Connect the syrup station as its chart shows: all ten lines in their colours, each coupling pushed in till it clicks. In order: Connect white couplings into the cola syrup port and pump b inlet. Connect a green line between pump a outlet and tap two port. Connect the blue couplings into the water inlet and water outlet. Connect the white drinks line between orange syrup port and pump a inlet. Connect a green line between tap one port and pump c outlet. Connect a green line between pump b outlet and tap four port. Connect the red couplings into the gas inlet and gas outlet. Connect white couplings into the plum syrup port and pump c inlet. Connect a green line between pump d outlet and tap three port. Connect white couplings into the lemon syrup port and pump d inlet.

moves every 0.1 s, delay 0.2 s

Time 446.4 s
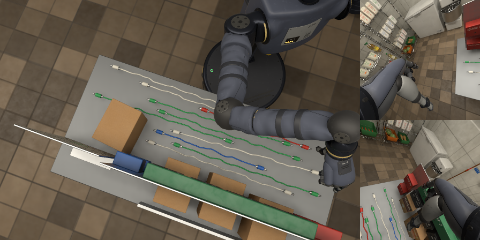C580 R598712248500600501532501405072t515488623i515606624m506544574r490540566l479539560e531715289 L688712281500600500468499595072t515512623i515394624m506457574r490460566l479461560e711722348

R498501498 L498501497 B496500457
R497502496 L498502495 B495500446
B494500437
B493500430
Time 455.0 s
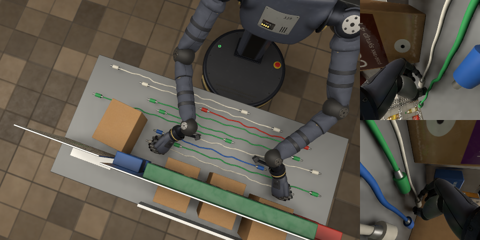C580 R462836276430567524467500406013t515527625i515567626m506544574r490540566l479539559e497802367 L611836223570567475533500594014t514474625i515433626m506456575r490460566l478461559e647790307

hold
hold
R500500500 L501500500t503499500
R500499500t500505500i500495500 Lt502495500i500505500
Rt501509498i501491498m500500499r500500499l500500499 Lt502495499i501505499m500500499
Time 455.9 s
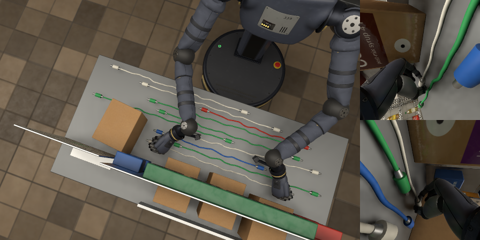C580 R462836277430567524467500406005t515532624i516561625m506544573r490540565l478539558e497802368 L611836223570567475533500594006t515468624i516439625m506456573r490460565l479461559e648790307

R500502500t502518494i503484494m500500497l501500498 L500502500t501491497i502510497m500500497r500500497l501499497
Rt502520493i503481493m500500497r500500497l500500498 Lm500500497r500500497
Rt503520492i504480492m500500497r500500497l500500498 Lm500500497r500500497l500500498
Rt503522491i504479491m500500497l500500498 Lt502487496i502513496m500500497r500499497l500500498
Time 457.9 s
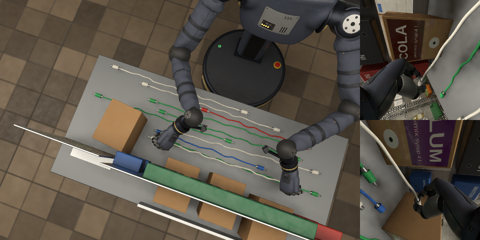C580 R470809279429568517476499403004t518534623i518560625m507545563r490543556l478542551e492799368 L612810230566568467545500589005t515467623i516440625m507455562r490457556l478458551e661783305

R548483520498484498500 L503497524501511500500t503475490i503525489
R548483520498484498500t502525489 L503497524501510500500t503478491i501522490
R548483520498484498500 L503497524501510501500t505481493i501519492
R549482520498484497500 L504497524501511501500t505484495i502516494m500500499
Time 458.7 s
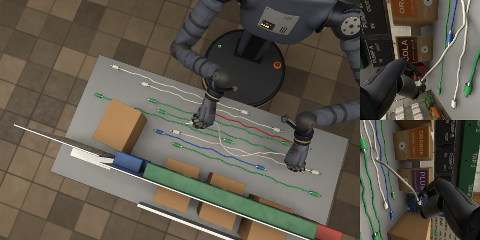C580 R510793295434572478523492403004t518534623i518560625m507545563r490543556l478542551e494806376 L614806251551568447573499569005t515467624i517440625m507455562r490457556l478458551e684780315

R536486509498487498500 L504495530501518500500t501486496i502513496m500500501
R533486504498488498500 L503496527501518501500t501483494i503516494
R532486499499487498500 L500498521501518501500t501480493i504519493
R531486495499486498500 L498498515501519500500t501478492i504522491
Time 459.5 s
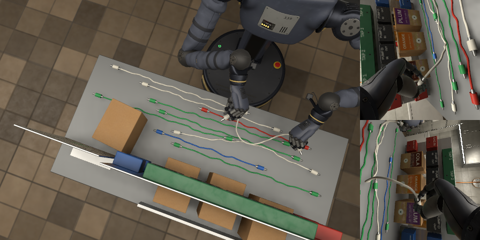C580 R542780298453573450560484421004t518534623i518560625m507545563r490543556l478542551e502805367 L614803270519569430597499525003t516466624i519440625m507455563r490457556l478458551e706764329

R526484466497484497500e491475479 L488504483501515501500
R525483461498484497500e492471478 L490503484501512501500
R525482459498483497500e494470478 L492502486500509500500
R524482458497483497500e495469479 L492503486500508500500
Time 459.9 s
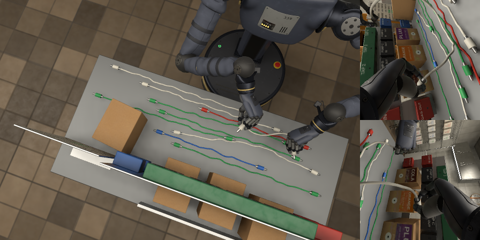C580 R554773286467572439575480437004t518534623i518560625m507545563r490543556l478542551e499795357 L609804265500571429600499499004t514466624i517440625m507455563r490457556l478458551e706761328

R521485459497485497500e496470482 L489506480501511500500t505480493i503520492
R516488461497487498500t501525489 L484507471501515501500t504489497i501512496m500500499
R509496459498489498500 L481511463500515501500t504487496i501513495
R502503455498492498500 L481516460500512501500t503484494i501516494
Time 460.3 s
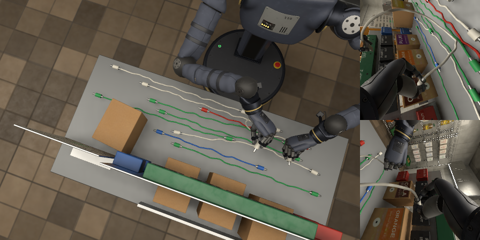C580 R565766268485571431587476456004t518534623i518560625m507545563r490543556l478542551e498781348 L604806258490571430599499485004t515466624i517440625m507455563r490457556l478458551e702762323

R493510455 L484519463500508500500t502480493i503519493
R488516459499498499500 L487520467t502477491i504521491m500500501
R488518465 L489520472t502475490i505524490
R490518470t505525490i503474488 L491520475t501478491i503521491
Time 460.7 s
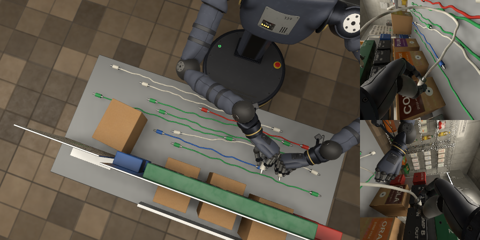C580 R567767250494569428591474467003t515534623i518560625m507545563r490543556l478542551e502775343 L596812242477571434595500467004t517467624i516440625m507455562r490457556l478458551e690767314

R494518476 L493519479t502475490i505523490
R496517480 L494517482t500483494i503517494
R498514483 L494514485t500486495i502514495m500500499e482506493
R498511486 L495512487t500488496i502512496
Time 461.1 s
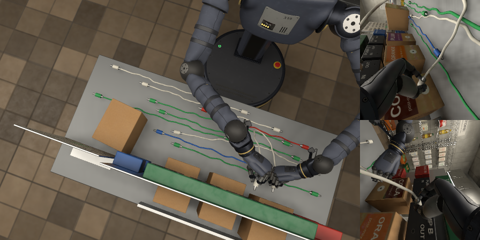C580 R564774236495569428591473468004t516534623i516560625m507545563r490543556l478542551e506774340 L592821231477571434594500467004t517467624i515440625m507455563r490457556l478458551e679774309

R499507492 L497507492
hold
Lm500500501
hold
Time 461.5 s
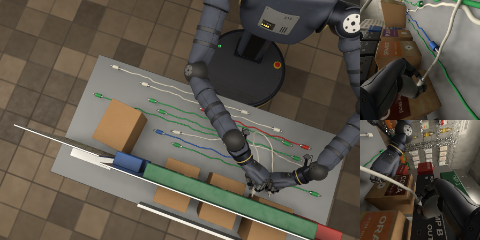C580 R563779230495569428591473468004t516533624i516560624m507545562r490543556l478542551e509773339 L590826225477571434594500467005t517467624i516440625m507455562r490457556l478458551e673777307

hold
hold
hold
Lt499488497
hold
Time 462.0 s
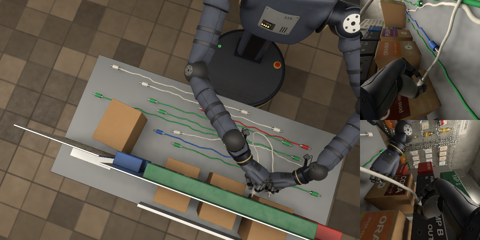C580 R563779230495569428591473468004t516533624i516560624m507545562r490543556l478542551e509773339 L590826225477571434594500467005t517467624i516440625m507455563r490457556l478458551e673777307

hold
hold
hold
hold
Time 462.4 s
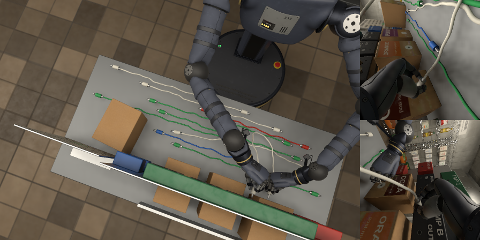C580 R563779230495569428591473468004t516533624i516560624m507545562r490543556l478542551e509773339 L590826225477571434594500467005t515467624i516440625m507455563r490457556l478458551e673777307

hold
R500499500499500501500 L499499500504501499500
R501500501498499501500 L498499499507501498500
R501500501497499501500t503526489i505475489 L497499498507500498500
R500500500497499501500 L498500498507500497500
R500500498 L498499498
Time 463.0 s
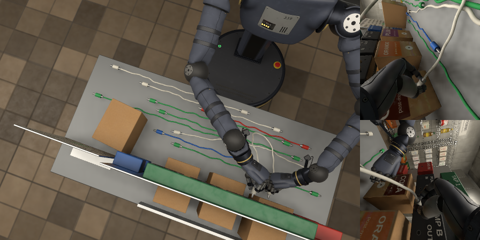C580 R563779230495568427591474469004t516533624i516560624m507545562r490543556l478542551e509773339 L590826225477575437594500466005t515467624i516440625m507455563r490457556l478458551e671776305

R499500497500500501500 L498499497
R498499495 L498500495
R498499494500500500500 L498499493
R497500493 L498500493500501500500
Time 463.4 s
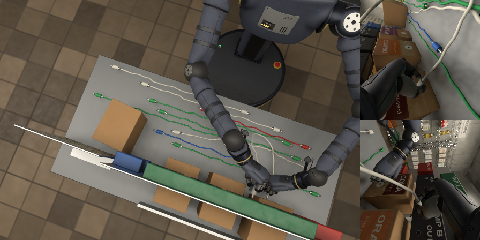C580 R563779230495566425592474471004t516533624i516560625m507545562r490543556l478542551e509774339 L589826224479579442594500466005t515467624i516440625m507455563r490457556l478458551e667775303

R497500493499499500500 L497499493500502500500
Lt500484494i502515494
R498501497500499500500t501526489 L499500496t500481493i503517493
R499500498 Lt500478492i504520492
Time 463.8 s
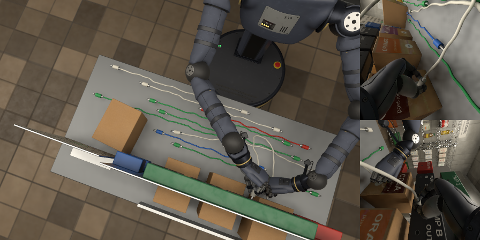C580 R562779227495566425592474471004t517533624i516560625m507545562r490543556l478542551e510772338 L588826222478579443594500465005t516468624i516440625m507455563r490457556l478458551e664775302

R499500498 Lt500476490i504523490
Lt501473489i504525489
Rt500526489 Lt501472488i502526487
hold
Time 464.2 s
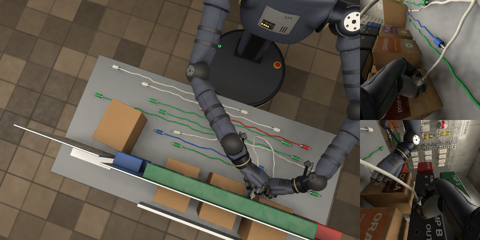C580 R562779227496566425593474472004t517533624i516560624m507545562r490543556l478542551e511772338 L588826221478579443593500465004t516467624i519441625m507455563r490457556l478458551e663775302

hold
hold
R498501495499498500500t499528487i505474487 L498501495500502500500t502471487i505528486
R496502491499497500500t500529487i506472486 L497502492500504500500t502470486i505529485
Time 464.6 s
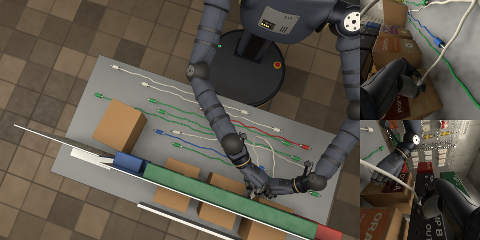C580 R562779227496566425593474472004t517533624i516560624m507545562r490543556l478542551e511772338 L588826221478579443593500464004t516467624i516441625m507455563r490457556l478458551e663775302

R495502490499496500500 L497501490500505500500t502469486
R494502489498496500500t499530487 L498502489500504501500
R494502488498496501500 L497502488499503501500
R495502488 L497502489499502500500
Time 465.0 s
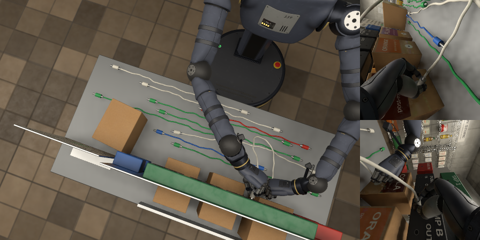C580 R562779226498565424593474475004t518533624i516559624m507545562r490543556l478542551e512771337 L588826220476579444592500461003t518466624i517441625m507455563r490457556l478458551e659775301

R497501489500501500500 L495502489499499500500
R498502488500503499500t500530486e501491496 L494503491500497500500
R498503488500503500500e499491498
R497504490500502500500e499494498 L496504492500498500500
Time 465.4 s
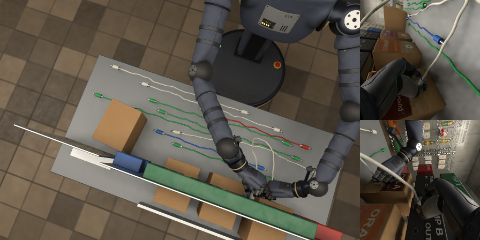C580 R561779225501564424595475480004t520533624i516559624m507545562r490543556l478542551e513769336 L587826219474579445590500457003t519466624i517441625m507455563r490457556l478458551e656775300

R499503496501504499500 L499503497500496500500
R501502501501506499500 L501501503500494500500
R501501502 L501501504
Lt502469486
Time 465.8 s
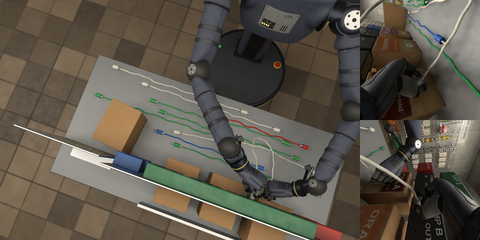C580 R561779225498565424594475476004t520533623i516558624m507545562r490543556l478542551e511768336 L587826219476579443592500461003t519466624i517441625m507455563r490457556l478458551e658775300

Lt502476490i503523490
Lt503475490
L500500500t503472487i503527487
Lt503472488
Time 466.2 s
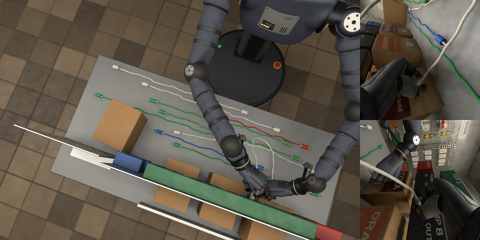C580 R561779225496565424593474472004t519533624i516559624m507545562r490543556l478542551e509768337 L587826219478579443593500464004t517467624i518441625m507455563r490457556l478458551e661775301

hold
Rt502530487 Lt505473488
hold
Rt501521492i503482492 Lt504481493i502518492
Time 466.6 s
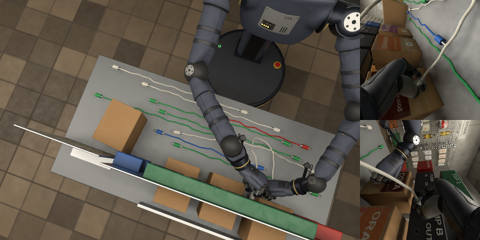C580 R561779225496565424593474472004t518533624i516559624m507545562r490543556l478542551e509768337 L587826219478579443593500464003t516466624i517441625m507455563r490457556l478458551e661775301

Rt500505499i501495499 Lt501496499i501504499
Rt500499500i500501500 Lt500501500i500499500
Rt500498500i500502500 Lt499502500i500498500
Rt500497500i500503500 Lt500503500i500497500
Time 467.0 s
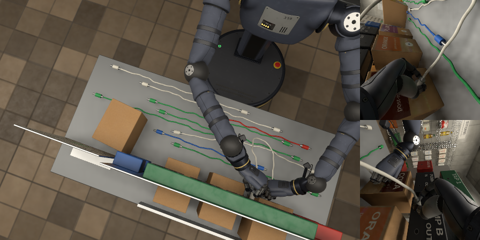C580 R561779225496565424593474472005t518532624i516560624m507545562r490543556l478542551e509768337 L587826219478579443593500464004t516467624i517440625m507455563r490457556l478458551e661775301

Ri500503500 Lt500505500i500496500m500500501r500500501l500500501
Li499495500m500501505r500501504l500501504
Rt499497500m500500502r500500503l500499503 L500500501t499503500i498497500m500502507r500503505l501503504
R501498504t498498500i500502500m500498507r500499504 L501498504m500501507r500502506l500501504
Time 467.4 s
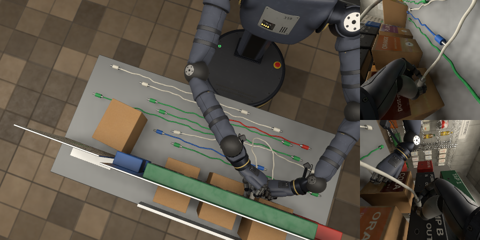C580 R561779225496566425593474472010t518529624i516563624m507545562r490543556l478542551e509768337 L587826219478579443593500464010t516470624i517436625m507455563r490457556l478458551e661775301

R503492516500501500500t497498500i499502501m500499509r500496505l501497504 L505491514500499500500m499500506r500500504l500500503
R505486528i499502501r500498505l501499504 L510483525r500499504l500500503
R507481537500501500500m500500505r500500504l501499504 L513478533500499500500r500500502
R509480540r500501503 L516477535m500500502r500500502l501500502
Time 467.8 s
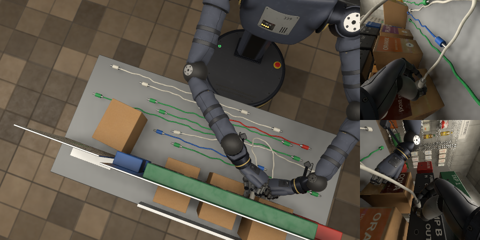C580 R562778228495566425592474472013t516527624i515566625m507543569r490541560l478540554e507769338 L588825222478579443594500465013t515473624i515433625m507457571r490460562l478460556e665775302

R511480541r500500502l500500502 L523477535
R513481541501501500500r500500502 L528477534500499501500r500500501e543481521
R513482541r500499501l500500501 L527479534500497500500r500501501l500501501
R510484539501502500500 L523483533500493500500
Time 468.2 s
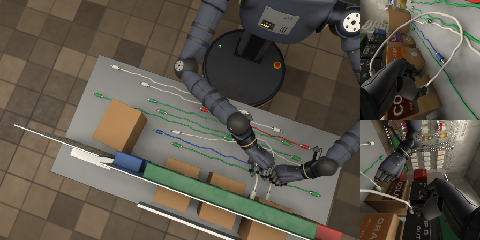C580 R566770244495565424592474471014t515526624i515567626m507543573r490541565l479539559e499772343 L596815236479579442594500466014t515473624i515433625m506457574r490459565l479460559e683770309

R500492529501504500500 L517491527500488499500
R493500519501505501500 L513496520499484499500
R489504513502506501500 L510499516498482499500
R486506513502507501500 L508500514499483499500
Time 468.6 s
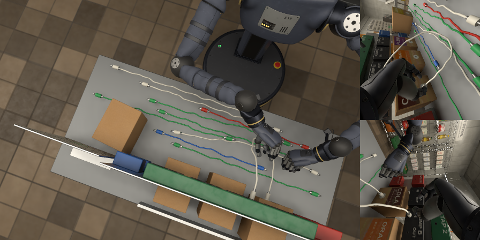C580 R569763260492566425591474467014t515526624i515567626m507543574r490540566l479539559e495774346 L606808250486578439597499476014t515473624i515433625m506457574r490460566l478461560e698762319

R479508517502510501500 L506500510499487500500
R472512522502513501500 L504499506499491500500
R466515526503516501500 L502500503499495500500
R462516529503518502500 L501500501500497500500
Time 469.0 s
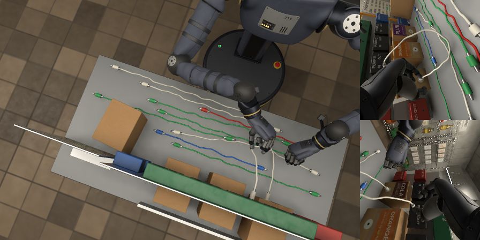C580 R562766267482567428587476457014t515526624i515567626m507543574r490540566l479539559e491776349 L610808255501577436600498499014t515473624i515433625m506457574r490460566l478461560e702760323

R460516530503518502500 L501500501
R461516529503518502500 L501500502500497499500
R465515526503517502500 L504501506499491499500
R468514523503516502500 L506501509498486499500
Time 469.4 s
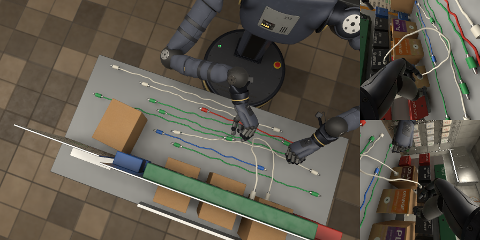C580 R546773279465569437574480436014t515526624i515567626m507543574r490540566l479539559e484782359 L611808256505577436600498505014t515473624i515433625m506457574r490460566l478461560e703761324

R469514520503515502500 L508500510498483499500
R469514518503514502500 L507500509498482499500
R469514517503515502500 L507501507498481499500
R469515516503515502500 L506500506498481499500
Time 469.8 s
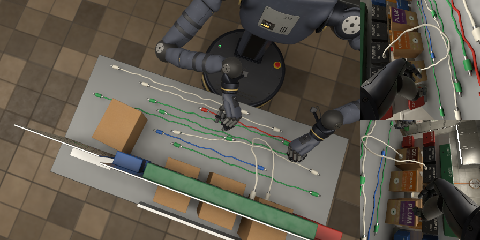C580 R531779290450570450557484420014t515526624i515567626m507543574r490540566l479539559e479785367 L614808260517575436597497523014t515473624i515433625m506457574r490460566l478461560e703763325

R469516515503515502500 L505500505498481498500
R469516514503515502500 L505501503498481498500
R468516512503516501500 L504501501498481499500
R467517511503516502500e492500514 L504501500498482499500e482513488
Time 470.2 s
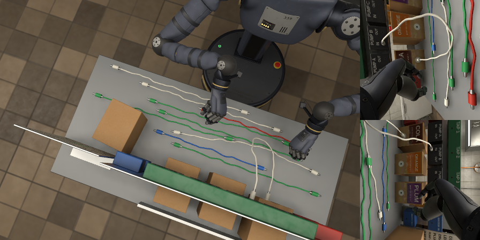C580 R517785298439571465539488409014t515526624i515567626m507543574r490540566l479539559e475787374 L618808262536573442587497549014t515473624i515433625m506457574r490460566l478461560e699768323

R467518510503516502500 L503501499498483498500
R466518509502517502500 L502501498498485498500
R464519509503518502500 L501500499499491499500
R462520509503518502500
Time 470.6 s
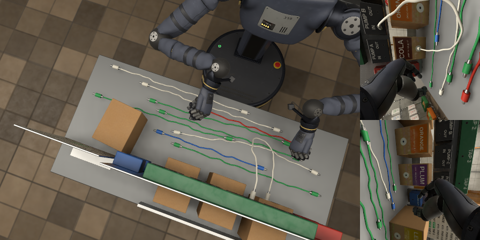C580 R503793304431570483516493402014t515526624i515567626m507543574r490540566l479539559e472788380 L620808263551571451571497571014t515473624i515433625m506457574r490460566l478461560e692774318

R464519508503517502500 L501500499500498500500
R467518508502515502500 L501501498499495499500
R474515506502512501500 L502501497499489499500
R480512504502510501500 L502503496499484499500
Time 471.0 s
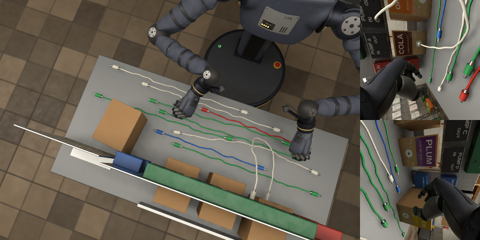C580 R487801308428569505490497401014t515526624i515567626m507543574r490540566l479539559e471789386 L621808263556570456564497577014t515473624i515433625m506457574r490460566l478461560e688776317

R483512504501509501500 L503505495498482499500
R484517504501507501500 L503509496498482499500
R486524503501506501500e499502507 L502516497498485499500
R489528503501505501500 L501523497498488499500
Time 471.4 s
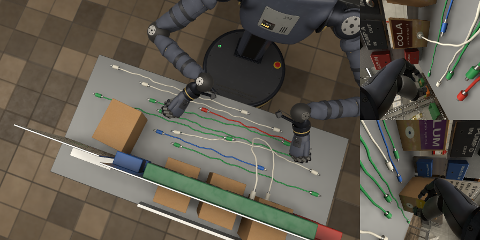C580 R477807311429568519474499403014t515526624i515567626m507543574r490540566l479539559e470790388 L622810261565569467547498588014t515473624i515433625m506457574r490460566l478461560e681781314

R494528502 L501525498499494499500
R499523501500501500500 L501522500
R500511500 L500512501500500500500
R501503500
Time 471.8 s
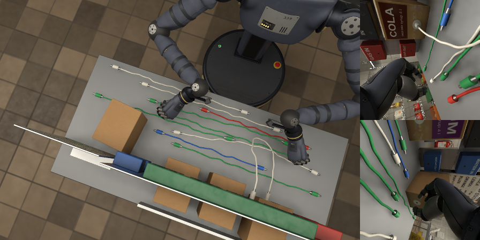C580 R472818312430567525467500405014t515526624i515567626m507543574r490540566l479539559e471792391 L623818260571567478530500595014t515473624i515433625m506457574r490460566l478461560e675786313

hold
hold
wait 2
L500499499
hold
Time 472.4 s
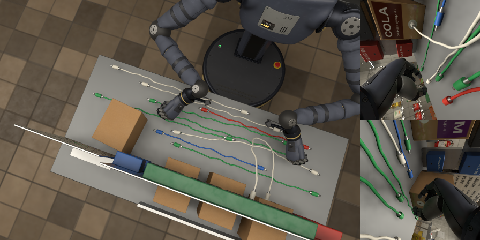C580 R472821312430567525467500406014t515526624i515567626m507543574r490540566l479539559e472793391 L623821261571567478530500595014t515473624i515433625m506457574r490460566l478461560e674787314

hold
hold
R500510500i501498499 L500511501500503500500e504499502
R501521500t500505499i501494498l500500499 L500523502500505500500t501495499i501506499m500499499r500500499l501499499e506502505
R502527500500500499500t500502500i500499500l501500500 L500528502500505500500t500498500i500502500m500499500r500499500l501500500
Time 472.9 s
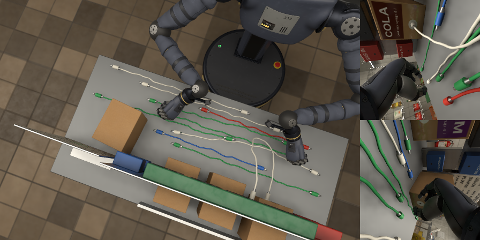C580 R472821312430567525467500406014t515526624i515567626m507543574r490540566l479539559e472793391 L623821260571567478530500595014t515473624i515433625m506457574r490460566l478461560e674787314

R501526500t500506499i500495499 L500526501500504500500t501493499i501507499m500500499r500500499l500500499
R500523500t501514496i502487496m500500498r500501498l500501498 L500522501t499501501i499499501m500500501r500500501l500500501
R500518500t500499501i500502501m499501501r500500501l500500501 L500518501t500495499i500506499m500500499r500500499l500500499
R500510500i499507502r500500501l500500501 L499510500t499503501i499497501m500500501r500500501l500500501
